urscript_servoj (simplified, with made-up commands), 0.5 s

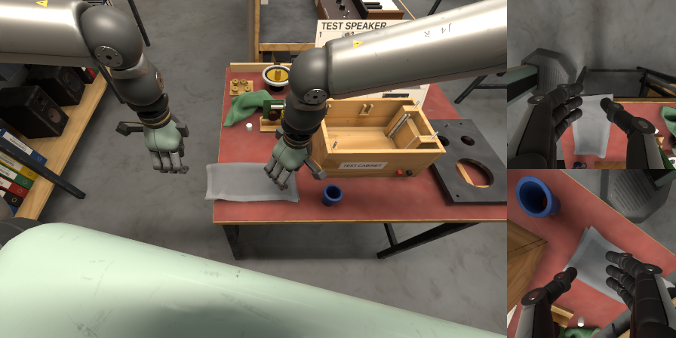R joints 112 8 -116 110 -63 11 49, 443 -3 893, 3 -1 -100, -77 64 -3, 43, tips 0 -31 145, 23 30 147, 0 30 147, -23 30 147. L joints 122 59 -122 133 -77 9 -10, 393 283 930, 0 0 -100, 99 17 0, 26, tips 0 23 145, 23 -21 147, 0 -21 147, -23 -21 147. Torso joints 691. Base. Camera 122 18 1403, 52 12 -85, 23 -97 0
right: servoj([1.9574, 0.1482, -2.0195, 1.9247, -1.0917, 0.1966, 0.8631])
right: rq_move(167)
right: set_thumb([0.000, -0.031, 0.145])
right: set_index([0.023, 0.030, 0.147])
right: set_middle([0.000, 0.030, 0.147])
right: set_ring([-0.023, 0.030, 0.147])
left: servoj([2.1333, 1.0312, -2.1209, 2.3279, -1.3437, 0.1583, -0.1662])
left: rq_move(202)
left: set_thumb([0.000, 0.023, 0.145])
left: set_index([0.023, -0.021, 0.147])
left: set_middle([0.000, -0.021, 0.147])
left: set_ring([-0.023, -0.021, 0.147])
set_torso([0.691])
set_base([0.000, 0.000, 0.0000])

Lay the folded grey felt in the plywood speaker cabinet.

right: servoj([1.9029, 0.1526, -2.0167, 1.8594, -1.1022, 0.2017, 1.1457])
right: set_index([0.023, 0.029, 0.147])
right: set_middle([0.000, 0.029, 0.147])
right: set_ring([-0.023, 0.029, 0.147])
left: servoj([2.1957, 1.0788, -2.1466, 2.2802, -1.3831, 0.1986, -0.2658])
left: set_thumb([0.000, 0.022, 0.145])
left: set_middle([0.000, -0.022, 0.147])
set_base([0.000, 0.000, -0.0005])
